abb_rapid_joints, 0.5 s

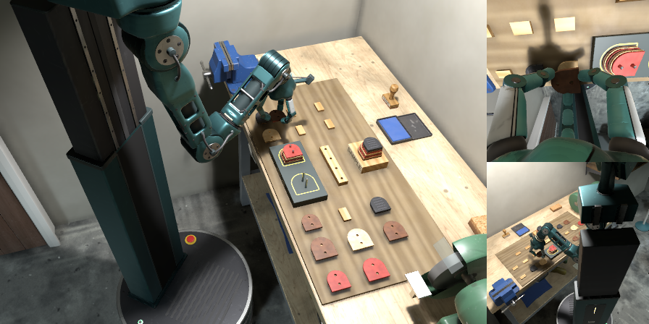R joints -60 7 122 22 -93 152, 222 333 954, 0 1 -100, 11 -99 -1, 42, tips 0 -33 153, 24 14 151, -24 14 151. Torso joints 750. Base. Camera 549 -613 1870, -28 60 -75, 91 41 -1
MoveAbsJ [-60.1,6.6,121.7,22.4,-93.5,152.5], vmax, fine, tool0;
g_MoveTo 42.1;
Set_thumb [0.0,-32.7,152.7];
Set_index [23.6,13.6,150.6];
Set_middle [-24.4,14.1,150.7];
Set_torso [749.9];
Set_base [0.0,0.0,0.0];

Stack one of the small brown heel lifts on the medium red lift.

MoveAbsJ [-40.0,4.3,123.6,31.8,-99.6,139.8], vmax, fine, tool0;
g_MoveTo 27.1;
Set_thumb [0.0,-3.7,138.7];
Set_index [0.6,-5.4,136.6];
Set_middle [-0.4,-5.4,135.7];
Set_base [-0.1,0.0,0.0];
